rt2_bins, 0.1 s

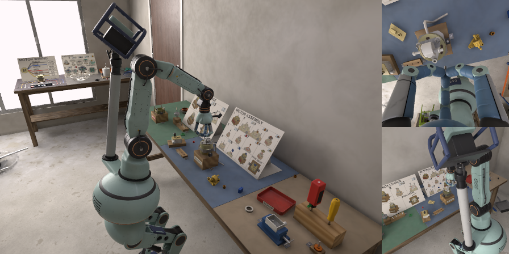R 328 -71 212, 1 -1 -100, -80 -60 0, 3, tips 0 -9 133, 9 5 133, -8 4 133. Base. Camera -481 -1025 865, 54 72 -43, 80 -60 1

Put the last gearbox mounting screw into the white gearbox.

0 131 134 126 128 127 133 254 128 128 128 128 128 128 128 128 128 128 128 128
